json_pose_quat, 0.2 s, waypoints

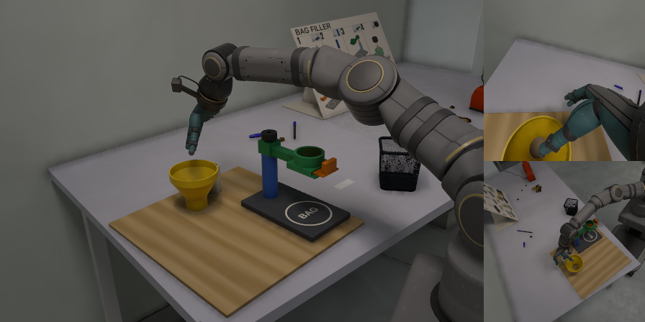R 674 -169 125, 9 42 -90, 62 -73 -28, 81, tips 13 -10 103, 17 89 104, 3 83 106. Base. Camera 84 578 532, 47 -77 -43, -86 -51 -5
{"arm": {"position": [0.674, -0.169, 0.125], "rotation": [0.190, -0.924, -0.311, -0.112], "gripper": 0.081, "thumb": [0.013, -0.010, 0.103], "index": [0.017, 0.089, 0.104], "middle": [0.003, 0.083, 0.106]}, "base": [0.000, 0.000, 0.000]}

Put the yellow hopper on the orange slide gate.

{"arm": {"thumb": [0.013, -0.009, 0.104], "index": [0.017, 0.088, 0.105], "middle": [0.003, 0.086, 0.105]}}
